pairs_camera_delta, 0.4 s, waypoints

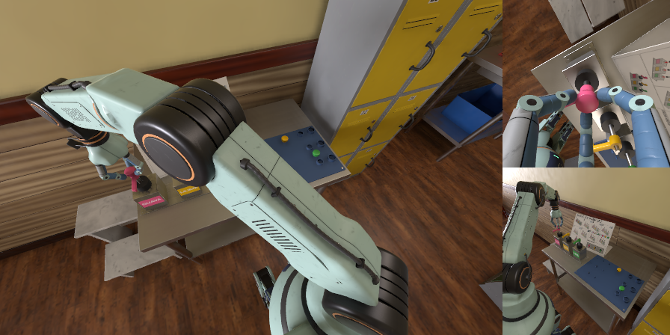R -375 10 593, 0 55 84, 60 -67 44, 31, tips 0 -23 145, 23 13 146, -19 11 146. Base. Head -21 57. Camera 703, 0 -55 -84

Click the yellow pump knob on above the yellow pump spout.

position x=+1 y=-4 z=-5 grip=+13 thumb thumb_x=+0 thumb_y=-7 thumb_z=+1 index index_x=+4 index_y=+2 index_z=+1 middle middle_x=-8 middle_y=+4 middle_z=+1 | base forward=+0 left=+0 turn_left=+0.0
